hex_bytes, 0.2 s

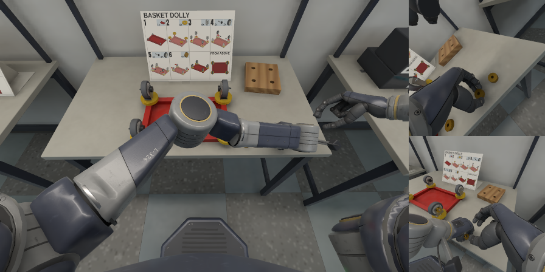R 360 410 321, -57 82 -10, -17 0 98, 30, tips 15 24 125, 24 69 125, 6 69 125, -10 40 66, -21 39 59. L 298 581 339, 0 100 -1, -26 -1 -97, 19, tips 15 -28 124, 23 -62 125, 6 -63 125, -10 -41 58, -21 -40 52. Base. Head 0 57. Camera 599, 0 84 54, 100 0 0

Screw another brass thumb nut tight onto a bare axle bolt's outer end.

800800800800800800B178008008008008008008008008008008008008008008007F280E6FF800800800F387E88498238127DB8168027E98168017F77EE7FD7FA7F2800800800800800
